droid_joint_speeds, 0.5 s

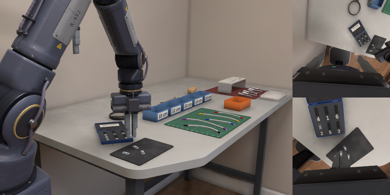R joints -2 25 -9 110 -24 45 -30, 422 -267 54, 0 -1 -100, 65 -76 0, 7. L joints -41 31 -6 72 -13 88 37, 446 6 288, 0 0 -100, 0 -100 0, 110. Torso joints 459. Camera -301 -672 358, 87 43 -23, 44 -90 1

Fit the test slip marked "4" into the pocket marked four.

[-0.37, 0.38, 0.10, -0.32, 0.03, 0.10, 0.41, 0.96, 0.00, 0.00, 0.00, 0.00, 0.00, 0.00, 0.00, 0.00, 0.000]
